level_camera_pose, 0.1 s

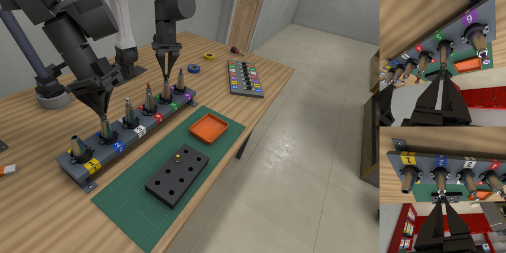R -188 323 375, 40 90 -14, 32 0 95, 10. L -46 321 571, 8 90 -42, 98 0 19, 9. Camera 472, 6 69 72, 100 -9 0
R453581344540590486532500595010 L488580393508590458598500519009

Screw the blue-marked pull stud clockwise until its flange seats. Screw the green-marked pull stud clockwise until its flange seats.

R453581344531590471568500573025 L489580393490590458597500476000
